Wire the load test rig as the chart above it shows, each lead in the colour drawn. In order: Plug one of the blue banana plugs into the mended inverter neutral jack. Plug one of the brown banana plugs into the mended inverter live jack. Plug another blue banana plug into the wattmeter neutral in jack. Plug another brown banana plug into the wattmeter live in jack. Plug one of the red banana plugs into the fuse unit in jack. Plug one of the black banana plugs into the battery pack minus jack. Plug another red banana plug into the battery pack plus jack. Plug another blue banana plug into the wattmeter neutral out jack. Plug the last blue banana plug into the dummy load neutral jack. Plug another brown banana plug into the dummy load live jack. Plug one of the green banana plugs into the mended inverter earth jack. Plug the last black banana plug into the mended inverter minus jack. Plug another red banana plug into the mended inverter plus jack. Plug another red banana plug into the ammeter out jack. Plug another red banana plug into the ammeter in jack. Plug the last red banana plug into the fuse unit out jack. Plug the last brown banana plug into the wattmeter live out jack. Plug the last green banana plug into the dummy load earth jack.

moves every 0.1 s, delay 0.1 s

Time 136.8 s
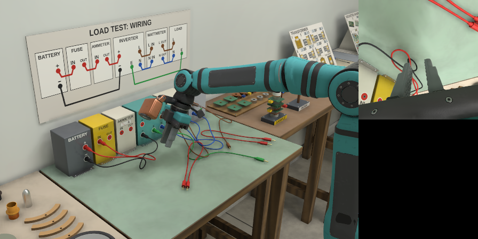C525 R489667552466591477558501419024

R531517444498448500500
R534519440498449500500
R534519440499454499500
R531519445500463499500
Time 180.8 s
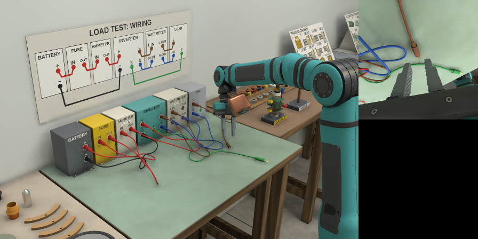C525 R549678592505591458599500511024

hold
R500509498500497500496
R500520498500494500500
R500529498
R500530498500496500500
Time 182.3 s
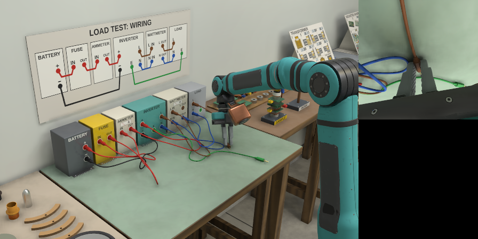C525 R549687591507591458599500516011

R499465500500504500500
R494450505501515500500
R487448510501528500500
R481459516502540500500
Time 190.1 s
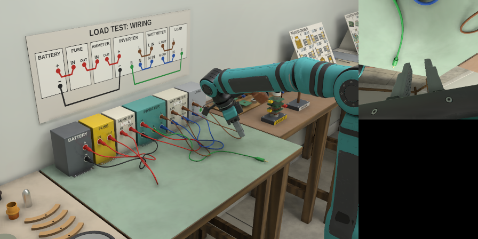C525 R561671581549587498507499600024

R542518450497543494500
R534514460497532496500
R521508474498520498500
R510504486
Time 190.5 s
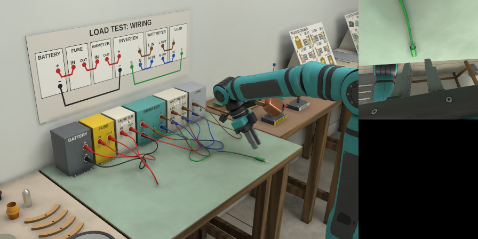C525 R574676567548584474548499588024

hold
hold
hold
hold
hold
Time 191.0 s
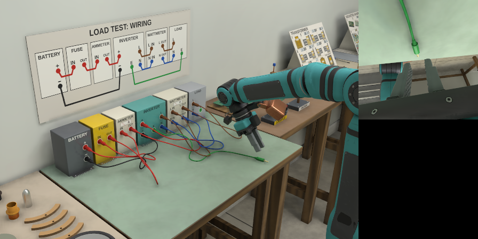C525 R575677565547583471552500585024

hold
R501499499
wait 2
R502509497500503500500
R503519496500505500500
R503528496500505500500
R502529498500504500500
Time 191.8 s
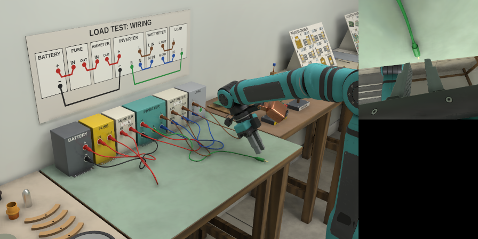C525 R575680564547583469555500584024

R501522498
hold
hold
R501500499500500500476
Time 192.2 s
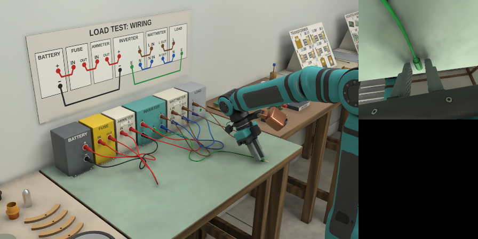C525 R576687564546583468557500582024

hold
hold
hold
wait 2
R500490506501490500500
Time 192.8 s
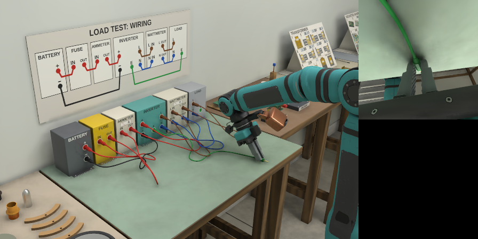C525 R576687564546583468557500582011

R500480515501480501500
R499470526501467503500
R499465534502458504500
R498465539502453506500
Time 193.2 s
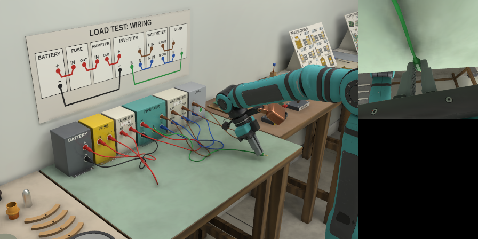C525 R576682569550584478539501592011

R496468540502450507500
R494472542501450508500
R493476542500449508500
R491480543499449508500
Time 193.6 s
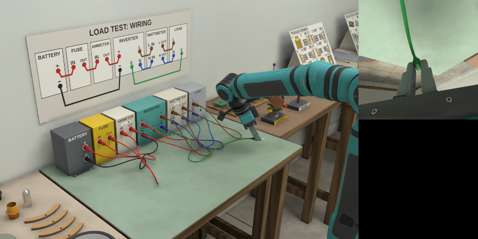C525 R574673581548588504488502599011

R490483543499449507500
R488485543499449506500
R487488543500449504500
R484490544501448502500
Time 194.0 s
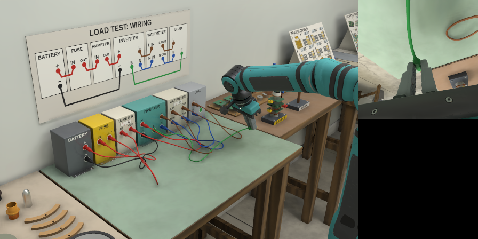C525 R571668594533591524439501580011

R483493544502448500500
R481495545504448499500
R479497544506449499500
R478499545507449500500
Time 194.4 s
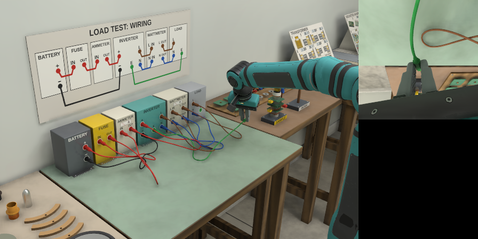C525 R565666608516591538407501537011

R476501545508450500500
R474503546509451501500
R472504546509452502500
R467506549507453503500
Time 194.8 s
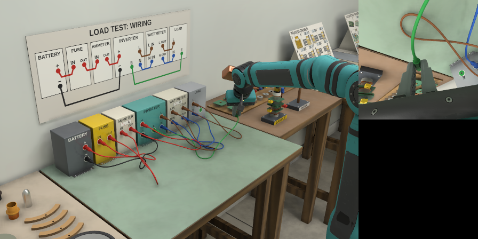C525 R558667622493588547401501485011

R461509554506453503500
R453515559504458503500
R446521562503465502500
R448524556502475502500
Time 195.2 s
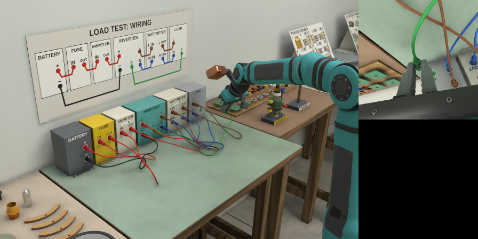C525 R546670638470585543419501442011

R454524547501484502500
R468519531
R481511517
hold
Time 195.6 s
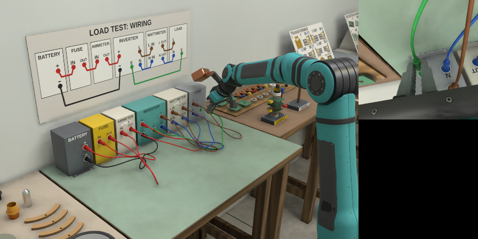C525 R532678652461584537430500428011

hold
hold
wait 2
R499498501
R498498502
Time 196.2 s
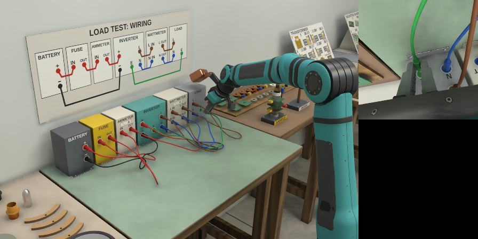C525 R531678653461584537431500428011

R496499504
R495499504
R494498505
R494498505
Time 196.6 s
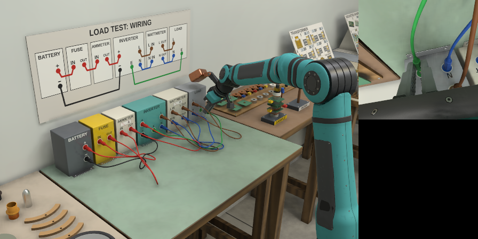C525 R530679654461584537431500428011

R494498505
R495499505
R495499505
R494499506
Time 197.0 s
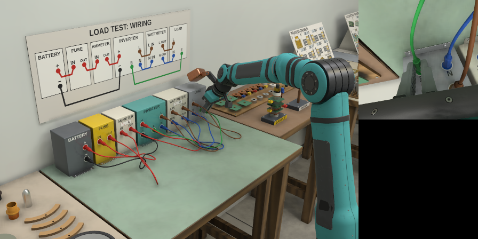C525 R528678656461584537431500428011

R494499506
R493499506
R492499507
R491499508
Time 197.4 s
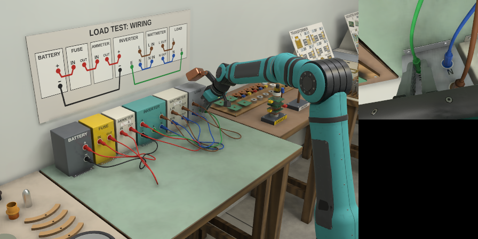C525 R527678657461585536431499428011

R491499508
R491499509
R500499499501500501500
hold
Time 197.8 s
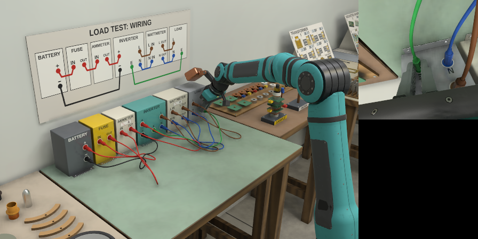C525 R526678658462586535431499428011

hold
hold
R501498498
hold
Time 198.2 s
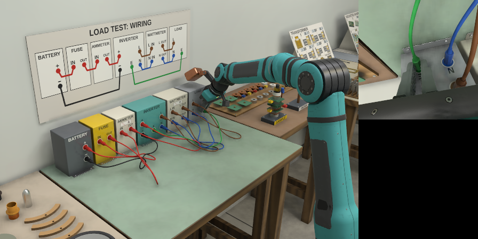C525 R526678658461585537431500428011

R501498498501500500513
hold
hold
hold
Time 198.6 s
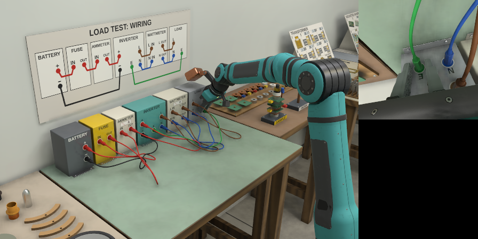C525 R526678658461584537431500428024

R502496497
R510485490
R520470480
R534455467498500499500
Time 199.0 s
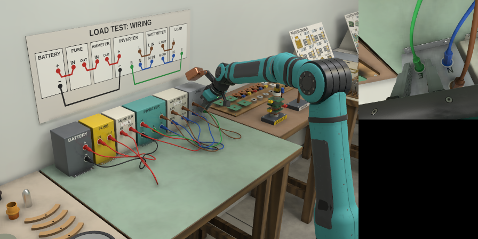C525 R527677656462585537431500428024

R544446457497500497540
R551443450495500495540
R553444447494500493540
R550449451493500493540
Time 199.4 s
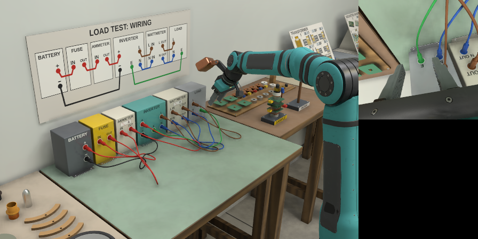C525 R540662644464587535431500428060

R543458458494500494540
R529472472496500496522
R516484484
hold
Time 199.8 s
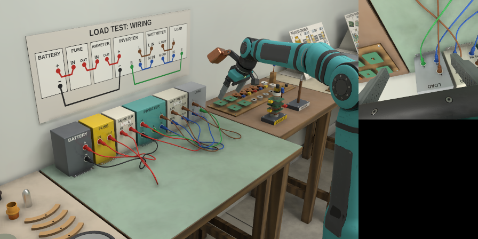C525 R553649633469590530431500428110

hold
hold
hold
hold
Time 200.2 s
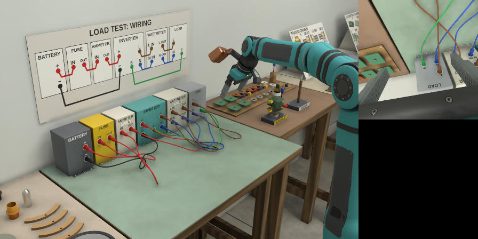C525 R553649632469591529431500428110

hold
hold
hold
hold
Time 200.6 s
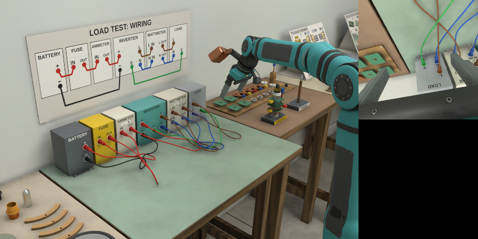C525 R553649632469591529431500428110

hold
hold
hold
hold
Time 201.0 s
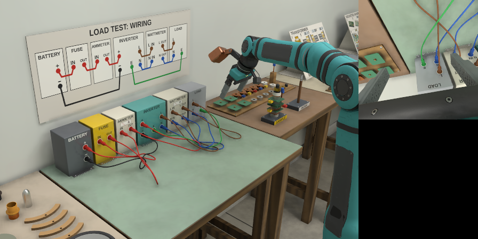C525 R553649632469591529431500428110

done
